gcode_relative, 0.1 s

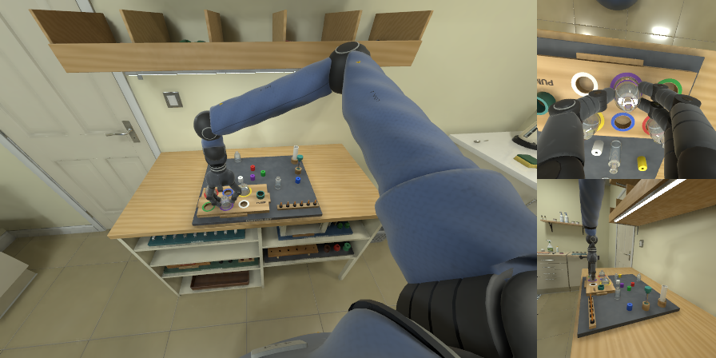R 708 -37 72, 0 1 -100, 22 98 1, 36, tips 0 -30 176, 15 28 178, -15 28 178. Base. Head -20 41. Camera 137 -33 674, 70 -26 -66, -34 -94 0

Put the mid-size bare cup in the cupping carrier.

G91 G1 X-0.7 Y0.4 Z-2.5 A0.0 B0.0 C0.0 S21.2
